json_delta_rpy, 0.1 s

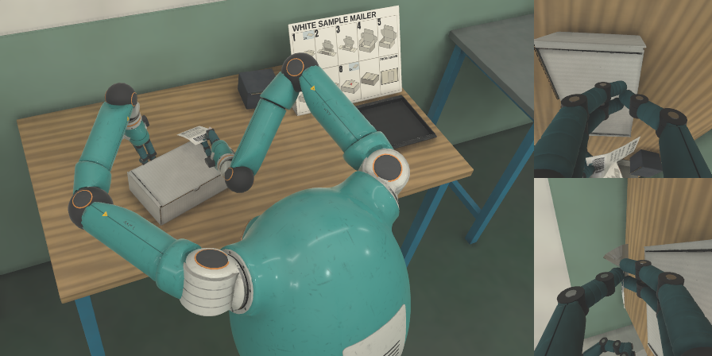R 527 -89 963, 91 -24 -33, -34 0 -94, 0, tips 0 -7 145, 12 4 147, -12 5 146. L 584 83 947, 1 -20 -98, 100 4 0, 0, tips 0 4 144, 12 -4 146, -12 -6 146. Base. Camera -416 582 2123, 48 -46 -75, -61 -78 10

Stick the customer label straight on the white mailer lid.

{"right": {"position": {"x": -6.4, "y": 18.8, "z": -5.9}, "rotation": {"roll": 0.0, "pitch": 0.4, "yaw": 1.4}}}
